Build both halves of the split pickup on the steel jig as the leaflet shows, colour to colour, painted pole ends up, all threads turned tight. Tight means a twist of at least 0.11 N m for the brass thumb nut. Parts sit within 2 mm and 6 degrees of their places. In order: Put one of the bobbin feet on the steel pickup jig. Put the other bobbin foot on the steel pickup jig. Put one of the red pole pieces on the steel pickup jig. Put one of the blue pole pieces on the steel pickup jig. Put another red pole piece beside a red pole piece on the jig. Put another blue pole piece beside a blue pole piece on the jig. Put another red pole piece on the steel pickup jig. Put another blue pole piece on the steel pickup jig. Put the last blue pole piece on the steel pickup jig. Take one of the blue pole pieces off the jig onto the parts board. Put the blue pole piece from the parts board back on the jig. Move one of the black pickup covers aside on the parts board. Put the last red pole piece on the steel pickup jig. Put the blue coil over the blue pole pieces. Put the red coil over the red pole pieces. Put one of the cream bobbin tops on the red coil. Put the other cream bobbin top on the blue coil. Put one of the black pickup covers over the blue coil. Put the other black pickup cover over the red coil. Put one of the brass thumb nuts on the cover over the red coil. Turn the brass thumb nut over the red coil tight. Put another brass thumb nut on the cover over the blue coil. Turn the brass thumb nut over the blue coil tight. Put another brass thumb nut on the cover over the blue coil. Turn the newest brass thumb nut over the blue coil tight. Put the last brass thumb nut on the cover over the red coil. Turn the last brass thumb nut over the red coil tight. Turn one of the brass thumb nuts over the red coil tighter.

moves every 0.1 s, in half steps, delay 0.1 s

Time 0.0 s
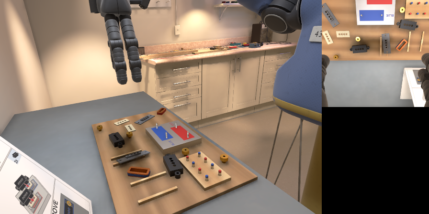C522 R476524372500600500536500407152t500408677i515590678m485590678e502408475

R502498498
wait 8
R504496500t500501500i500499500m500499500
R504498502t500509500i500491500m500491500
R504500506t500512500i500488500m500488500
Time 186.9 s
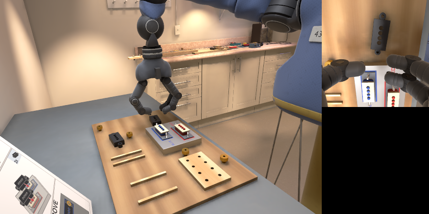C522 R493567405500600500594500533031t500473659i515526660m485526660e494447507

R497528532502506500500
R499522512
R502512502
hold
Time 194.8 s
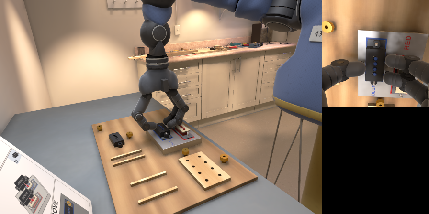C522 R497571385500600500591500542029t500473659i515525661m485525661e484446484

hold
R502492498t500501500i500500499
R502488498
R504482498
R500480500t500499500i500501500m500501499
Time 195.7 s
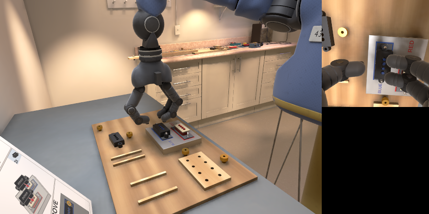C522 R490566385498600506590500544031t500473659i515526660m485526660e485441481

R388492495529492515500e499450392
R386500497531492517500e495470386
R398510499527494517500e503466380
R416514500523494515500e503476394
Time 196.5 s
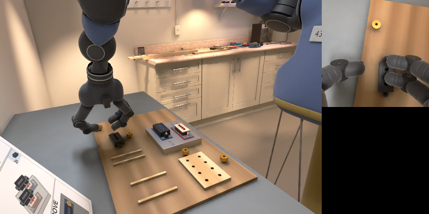C522 R454570385481592535587499550031t500472659i515526660m485526660e485428442

hold
hold
hold
R500498498
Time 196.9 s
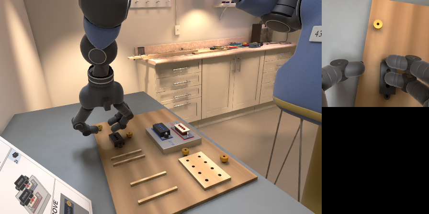C522 R454571385479591535586500551031t500472659i515526660m485526660e485428441

R500502500
R500506500
R502508500
R502508498
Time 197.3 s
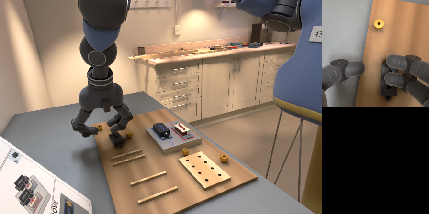C522 R453572385479591535586500551031t500472659i515526660m485526660e485429441

R502504498
R502500500
hold
hold
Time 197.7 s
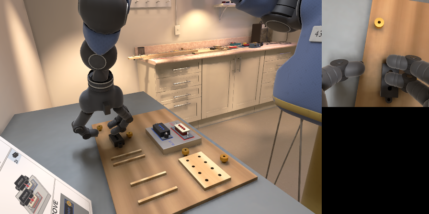C522 R453574385479591535586500551031t500472659i515526660m485526660e484430441

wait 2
R502498498
R504500498
R504502498
hold
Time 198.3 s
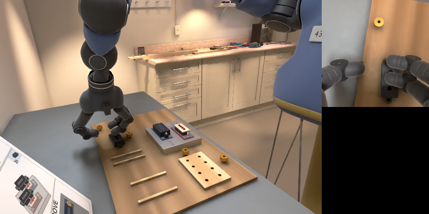C522 R453574385479591535586500551031t500472659i515526660m485526660e484431441

R502500500
R498500498
R494502498
R488500495m500500501
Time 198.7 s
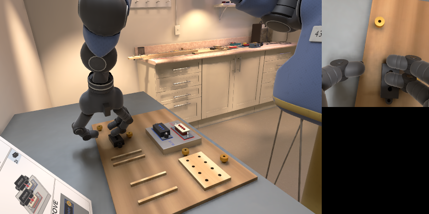C522 R453575385479591535586500551031t500472659i515526660m485526659e484431441

R482500493
R482500493
R486500495m500501502
R492500498
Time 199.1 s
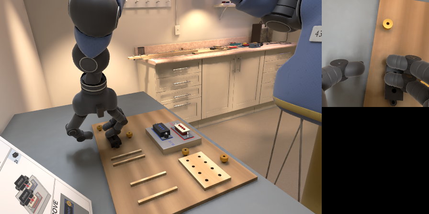C522 R449575384480591535586500550031t500472659i515526660m485526659e483432440

hold
hold
Rm500501501
hold
R504498500
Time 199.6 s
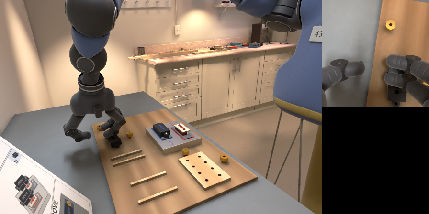C522 R448575384480591535586500551031t500472659i515526660m485526660e483432440

R504490500
R508484498494500498500
R520484495482500491500
R532488493471502483500
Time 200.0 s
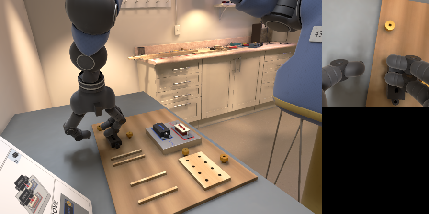C522 R448574383480592533586500551031t500472659i515526660m485527661e483432442

R538494492461502476500m500500499
R538500492461500476500
R530506491467500482500e497562614
R520506493478502489500e492566580
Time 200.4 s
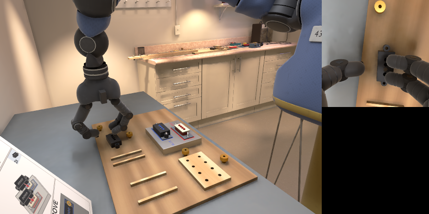C522 R456573381495599510587500550031t500472659i515526660m485526660e484436466

R510504496
R504498496496500498500
hold
hold
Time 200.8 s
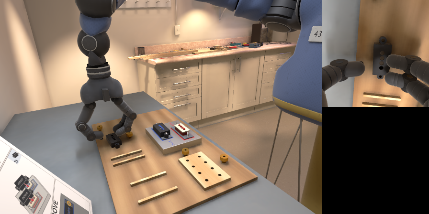C522 R459574380500600500587500549031t500472659i515526660m485526660e483444477

hold
R502500500
R502500500
hold
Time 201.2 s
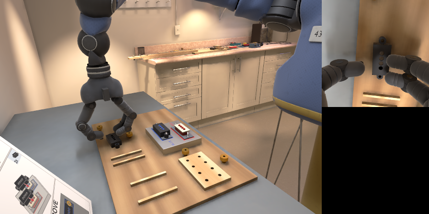C522 R459574380500600500587500549031t500472659i515526660m485526660e483444477

hold
R502478500
R502456500
R504436498
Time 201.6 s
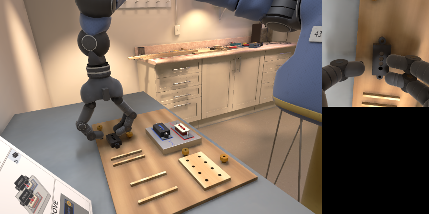C522 R458572381500600500587500549031t500472659i515526660m485526660e484442478

R504430498e516466505
R502438498
R504456498
R502478498
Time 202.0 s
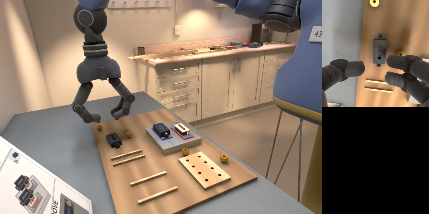C522 R459560381499600499587501549031t500472659i515526660m485526660e487436480

hold
hold
hold
hold
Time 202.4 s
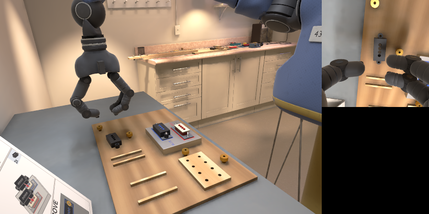C522 R459557381500600500587500549031t500472659i515526660m485526660e487435480

hold
R504496498
hold
R502496498
R502496498
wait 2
R506498500
R510498502
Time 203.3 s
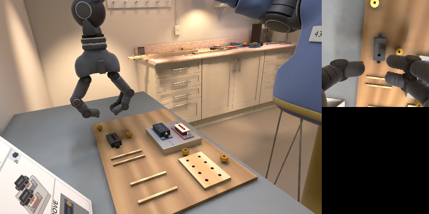C522 R459557380500600500587500549031t500472659i515526660m485526660e487435480

R512500503500498500500
R512500503
R512502503
R512502503500498500500
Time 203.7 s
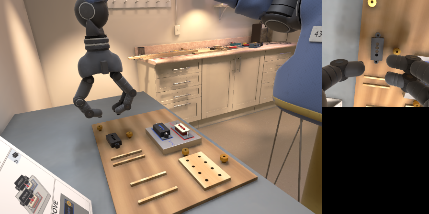C522 R460557381500600500587500550031t500472659i515526660m485526660e488435481

R508504500
R504506500
R502508500
R502510500
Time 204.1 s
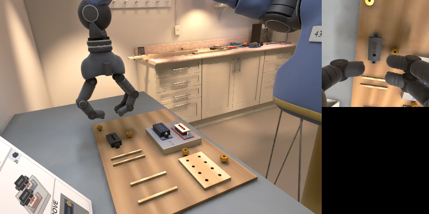C522 R462559382500600500586500551031t500472659i515526660m485526660e487436481

R502510498
R502508498
R502508498
R504508500
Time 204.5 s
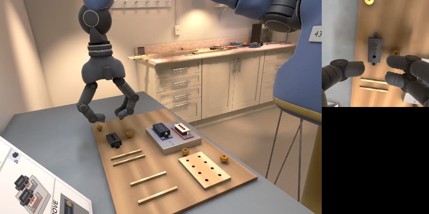C522 R462561382500600500586500551031t500472659i515526660m485526660e487438481

R504508500
R502508498
R502508498e496506494
R502508498e498502494
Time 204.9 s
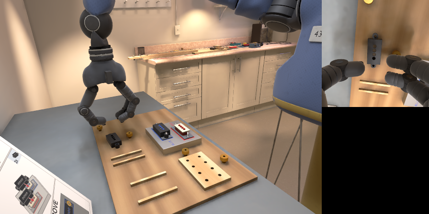C522 R462564382500600500586500551031t500472659i515526660m485526660e486439481

R502508498e496508496
R502508498
R502508500
R504508500
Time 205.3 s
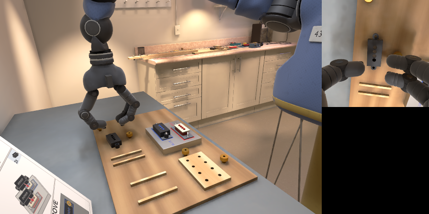C522 R462567382500600500586500551031t500472659i515526660m485526660e485440480

R504508498
R502508498
R502508498
R502508500
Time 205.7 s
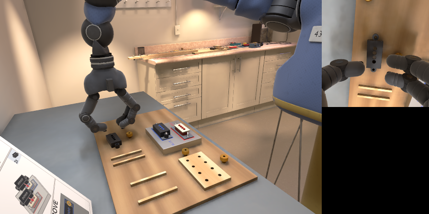C522 R462569382500600500586500551031t500472659i515526660m485526660e485441480

R502508500
R502508498
R504508498
R504508498
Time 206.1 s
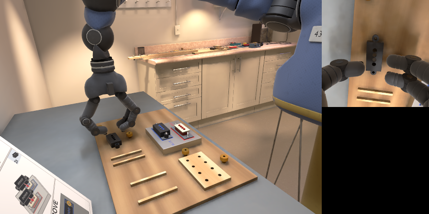C522 R462571382500600500586500551031t500472659i515526660m485526660e484443480

R502508498
R502510500
R502510500
R502508498
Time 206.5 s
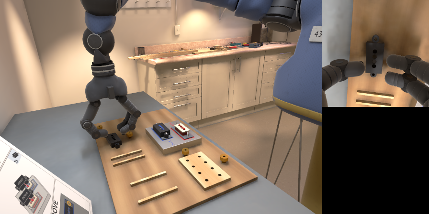C522 R462574382500600500586500551031t500472659i515526660m485526660e483444479

R502508498
R504508500
R502504500
R502502498
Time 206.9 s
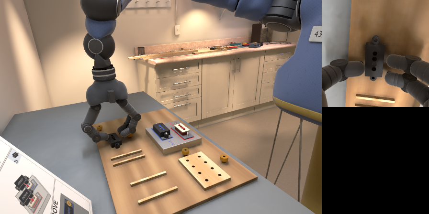C522 R462577382500600500586500551031t500472659i515526660m485526660e483446479

hold
hold
Rt500505500i500495500m500495500
hold
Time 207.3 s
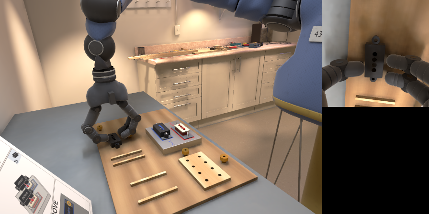C522 R462577382500600500586500551030t500473659i515525660m485526660e483446479

Ri500495500m500495500
Rt500503500i500495500m500495500
Rt500499500i500499500m500499500
Rt500501498i500498499m500499499
Rt500503497i500497498m500498498
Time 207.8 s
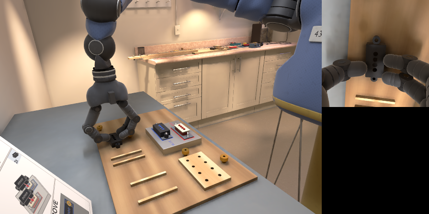C522 R462577382500600500586500551023t500475659i515521661m485521660e483446479

Rt500504497
Rt500506498i500495498m500496499
Rt500505498
hold
